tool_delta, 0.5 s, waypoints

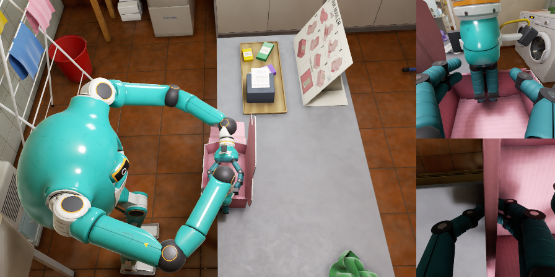R -32 1356 582, 0 100 1, 3 -1 100, 6, tips 0 -8 144, 12 15 146, -12 15 146. L -32 1276 623, -7 17 -98, -99 13 10, 71, tips 0 45 145, 12 -43 147, -12 -44 147. Base. Camera 1386, -6 84 54, 100 7 0

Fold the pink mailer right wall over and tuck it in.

R500500499500501500498t500501500i500499500m500499499 L499499538501500500501t500500500i500500500m500500500 B501500500
